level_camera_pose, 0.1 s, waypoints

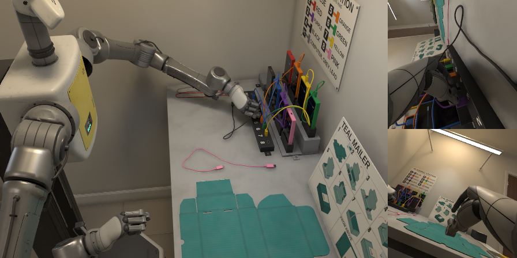R -178 925 663, 82 44 38, 47 -88 2, 9, tips 17 33 122, 18 68 124, 7 47 81, -11 44 71. L 236 975 1237, 85 52 8, -11 3 99, 3, tips 18 -37 122, 19 -64 123, 7 -49 67, -11 -47 60. Base. Camera 1025, -3 65 76, 100 4 0
R455731416582544538547412502009t500500500i500500500m500500500r500500500 L559744559585552508489503599003t500500500i500500500m500500500r500500500 B500500500

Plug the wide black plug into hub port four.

R456731416582543538547411501009 L560745559585552508489503599000t503475489i505524486m500500501
